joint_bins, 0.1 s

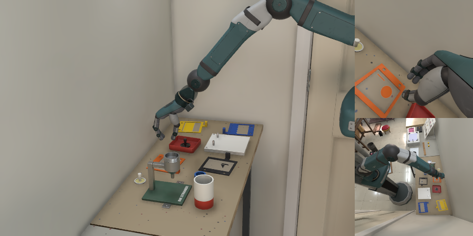R joints -14 58 83 2 0, 709 179 94, 0 0 -100, 97 25 0, 25, tips 15 27 124, 24 66 125, 7 67 126. Torso joints 776. Camera -66 1324 743, 50 -78 -39, -85 -52 -4

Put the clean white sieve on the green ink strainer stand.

121 132 119 133 128 66 128 128 128 128 128 128 128 128 128 128
